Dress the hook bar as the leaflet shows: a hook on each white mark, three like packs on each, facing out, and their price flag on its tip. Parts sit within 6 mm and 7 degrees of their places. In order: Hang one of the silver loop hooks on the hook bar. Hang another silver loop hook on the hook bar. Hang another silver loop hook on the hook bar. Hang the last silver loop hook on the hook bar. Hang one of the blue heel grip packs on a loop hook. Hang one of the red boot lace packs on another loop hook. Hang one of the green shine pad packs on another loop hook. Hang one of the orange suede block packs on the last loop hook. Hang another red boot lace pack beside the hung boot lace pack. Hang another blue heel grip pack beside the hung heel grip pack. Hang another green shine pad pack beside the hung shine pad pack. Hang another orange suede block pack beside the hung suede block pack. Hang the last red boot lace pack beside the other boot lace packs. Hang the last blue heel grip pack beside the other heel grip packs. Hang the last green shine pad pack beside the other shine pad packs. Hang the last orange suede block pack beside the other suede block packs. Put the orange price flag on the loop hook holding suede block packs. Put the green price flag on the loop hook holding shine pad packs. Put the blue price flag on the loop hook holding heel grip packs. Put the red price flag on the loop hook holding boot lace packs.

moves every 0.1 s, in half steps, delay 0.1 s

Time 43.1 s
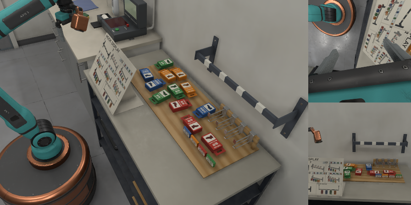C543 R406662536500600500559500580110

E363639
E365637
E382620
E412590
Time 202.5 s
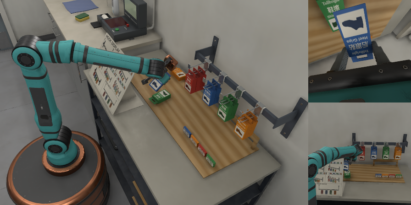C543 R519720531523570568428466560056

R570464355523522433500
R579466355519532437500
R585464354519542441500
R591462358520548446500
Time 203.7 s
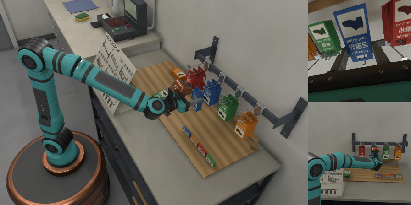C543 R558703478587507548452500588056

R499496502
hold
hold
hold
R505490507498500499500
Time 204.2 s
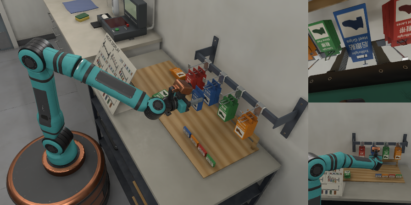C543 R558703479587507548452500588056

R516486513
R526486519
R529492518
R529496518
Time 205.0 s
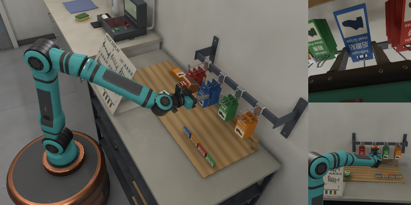C543 R566702483587507548452500588056

R501500503
hold
hold
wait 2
R497496501500500500513
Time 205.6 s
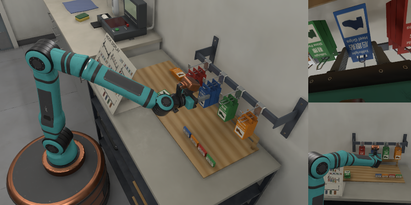C543 R567703484587507548452500588056

hold
hold
hold
R494498499
R487498495
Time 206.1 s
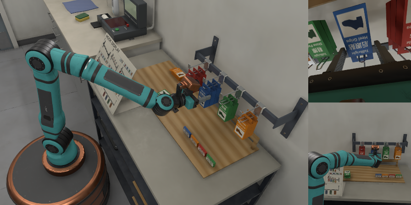C543 R567703484587507548452500588069

R474498488
R458496477
R439498474499500502500
R424514497488490518500
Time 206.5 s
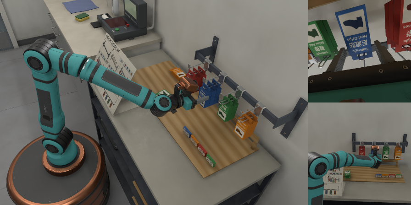C543 R564703482587507548452500588069

R412532532474480536500
R407552567462472552500
R403564586457470558500
R398570597454470561500
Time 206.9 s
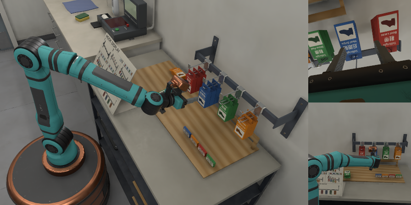C543 R550708486580527554444502583069

R394572598452472564500
R393572598448476566500
R393572598443482570500
R403576595439490572500
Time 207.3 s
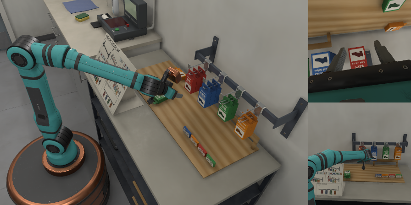C543 R532720503553567552430500572069

R420576590436500577500
R440574582432510579500
R462566573434518573500
R478554562438522560500
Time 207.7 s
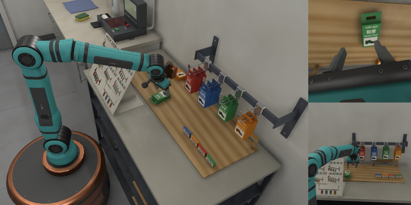C543 R518734518515597521430495571069

R488536546454518542500
R493522530467512527500
R493510515483506515500
hold
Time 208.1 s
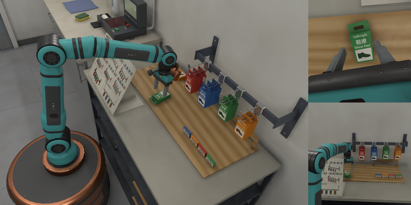C543 R515742527487599490439500579069

hold
R499498502
hold
hold
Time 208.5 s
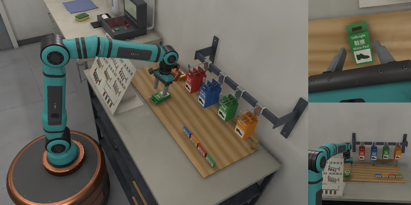C543 R515743528484598487440501580069

R497502500
R492518497
R489538494
R488546493
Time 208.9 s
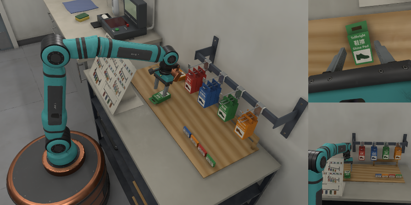C543 R515744528484598487440500580069

R489542494
R491528496
R495516496
hold
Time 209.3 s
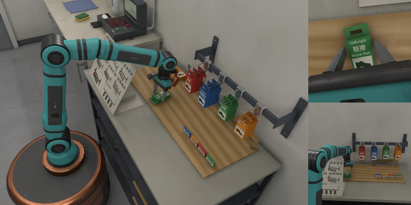C543 R514751527483598487440500580069

hold
hold
R497496500500500500491
hold
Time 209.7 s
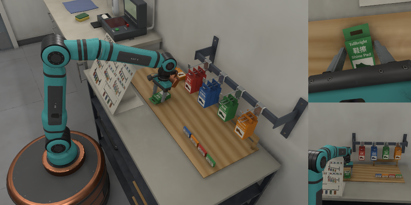C543 R514753526483598487440500580069

R497498500500500500492
R497498500
hold
hold
R497498500502500501494
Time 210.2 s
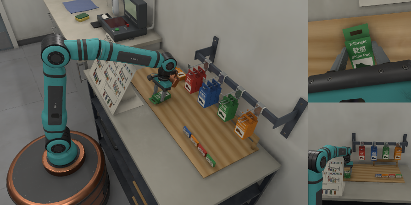C543 R513752526483598487440500580056

hold
hold
hold
R497486500500500500492
R497472500
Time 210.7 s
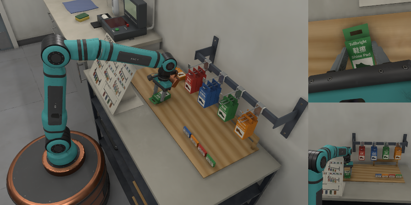C543 R513752526483598488440500580056

R497452500
R493438502503504500500
R475434524516528505500
R454440543532558511500
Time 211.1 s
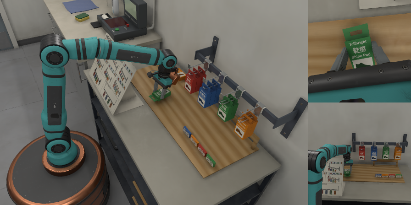C543 R513746527483598488440499580056

R434458544539586521500
R429472530540602531500
R447488505541606539500
R477492485545606540500
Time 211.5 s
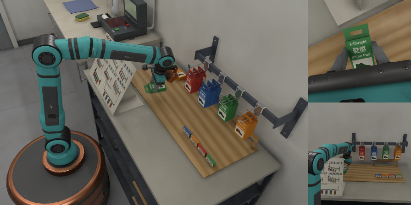C543 R504738533474595516480478596056

R515492464551606535500
R548486446555604530500
R578478427559604523500
R598474410561604519500
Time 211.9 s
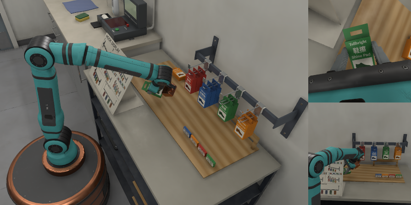C543 R504737529479578559546455576056

R610470396559606517500
R615468383556606515500
R616466373557604515500
R614466366559600513500
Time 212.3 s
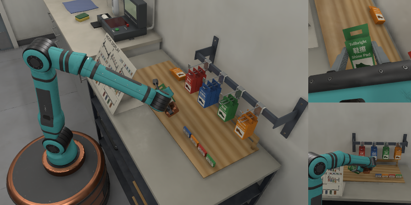C543 R523732512518551584582446515056

R610462361560590510500
R604456357561582504500
R598448355562570497500
R592442357563560491500
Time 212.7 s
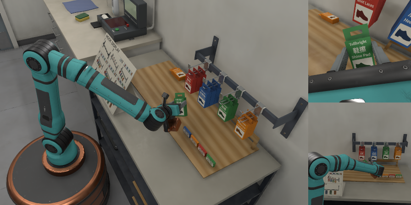C543 R542726488561524576577458452056

R590434361562548487500
R591428371560540485500
R588426396553528488500
R579434425547516491500
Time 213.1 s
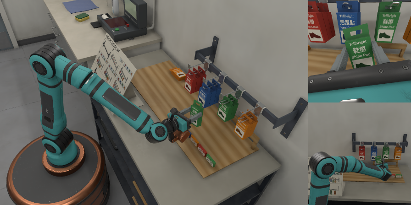C543 R559715463582496556555480419056

R562448458535506495500
R543462481524502498500
R523476495513500498500
R507488499
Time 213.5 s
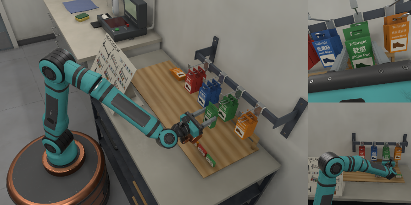C543 R571706453586480548548499412056

hold
hold
hold
R507488508499500502500
R516482513498500504500
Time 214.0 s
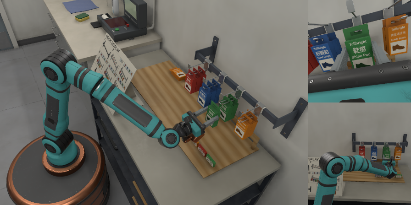C543 R573705453586479547548500412056

R524482518
R527490517
R529498518
R527502517
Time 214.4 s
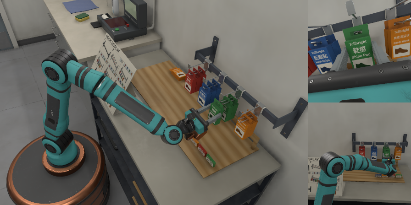C543 R576703455586481547548501412056

R520502513
R513502509
hold
R501502503
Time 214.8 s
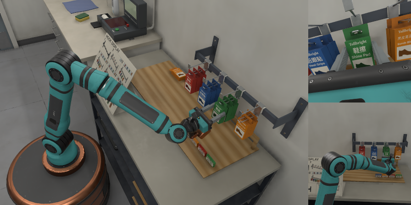C543 R581704458586481547548500412056

hold
hold
hold
R497496501500500500513
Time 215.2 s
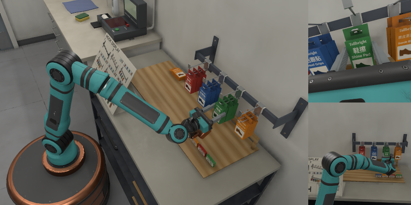C543 R581705458586481547548500412056

hold
hold
hold
R496496498
